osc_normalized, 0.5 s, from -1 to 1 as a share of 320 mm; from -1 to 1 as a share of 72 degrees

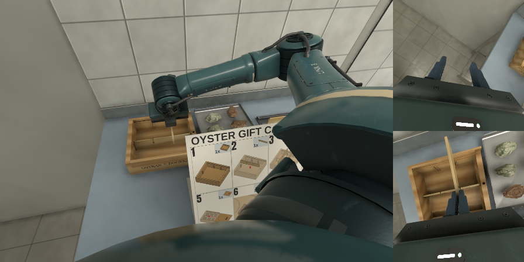R 494 -299 149, 40 -25 -88, -51 -86 1, 4. L 483 218 205, 57 -10 -82, -16 -99 1, 56. Base. Head -42 46. Camera 89 -54 578, 52 -47 -72, -67 -74 0

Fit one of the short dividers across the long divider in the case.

[0.004, 0.000, -0.087, -0.015, -0.033, 0.004, 1.00, 0.000, 0.000, 0.000, 0.000, 0.000, 0.000, -0.02, 0.000, 0.000, 0.000, 0.000, 0.000]
